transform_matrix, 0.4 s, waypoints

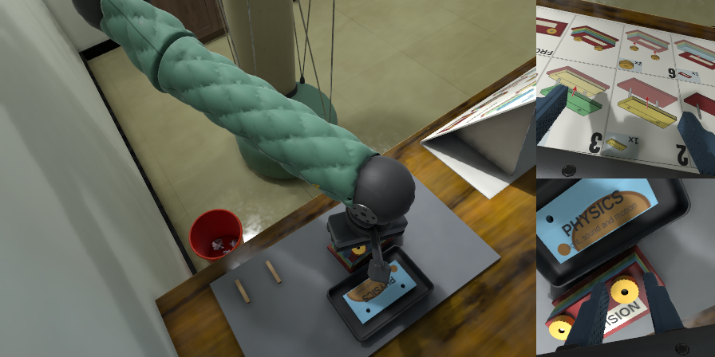R 885 -345 68, 0 0 -100, -29 -96 0, 35. L 806 193 246, 0 0 -100, 0 100 0, 110. Base. Camera 1020 -542 654, -51 20 -84, 50 86 -10
right matrix: 0.956 -0.293 -0.002 0.885 -0.293 -0.956 0.000 -0.345 -0.002 0.000 -1.000 0.068; gripper: 0.035
left matrix: -1.000 -0.001 -0.002 0.806 -0.001 1.000 0.002 0.193 0.002 0.002 -1.000 0.246; gripper: 0.110
base: 0.000 0.000 0.000

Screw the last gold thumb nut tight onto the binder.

right matrix: 0.955 -0.297 -0.001 0.885 -0.297 -0.955 0.001 -0.345 -0.002 -0.001 -1.000 0.068; gripper: 0.016
left matrix: -1.000 -0.001 -0.001 0.806 -0.001 1.000 0.001 0.194 0.001 0.001 -1.000 0.246
base: 0.000 0.001 0.000
